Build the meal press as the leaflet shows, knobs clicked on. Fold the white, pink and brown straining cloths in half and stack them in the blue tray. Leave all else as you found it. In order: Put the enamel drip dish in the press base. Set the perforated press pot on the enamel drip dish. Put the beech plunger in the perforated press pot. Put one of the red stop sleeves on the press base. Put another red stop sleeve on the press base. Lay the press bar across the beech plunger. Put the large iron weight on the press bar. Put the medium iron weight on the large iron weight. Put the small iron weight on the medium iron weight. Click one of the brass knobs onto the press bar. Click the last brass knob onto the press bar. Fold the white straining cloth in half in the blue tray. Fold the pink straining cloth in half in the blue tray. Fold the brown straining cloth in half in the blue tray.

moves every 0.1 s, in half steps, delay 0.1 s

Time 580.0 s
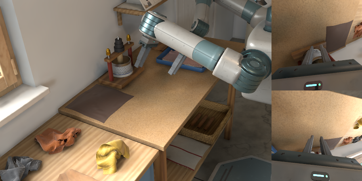C533 R527722623447584491452462421029e592643709 L484723649454588486451463421030e509636581

B503550501
B503544501
B503537500
B502529500
B501521501
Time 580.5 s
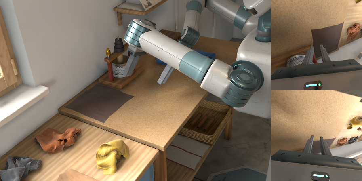C533 R513722603447584492452462421029e577643688 L470723629454588486451463421030e494636560

B501513501
hold
hold
hold
hold
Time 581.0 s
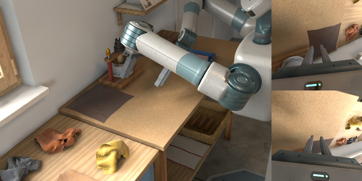C533 R510722600447584491452462421029e573643682 L467723626454588486452463421030e491636554

hold
R499498496 L499498496
R492498491502500499500 L492498491502500499500
R482498484507500496503 L481498486507500496500
R465498476512500495500 L465498476510500493500
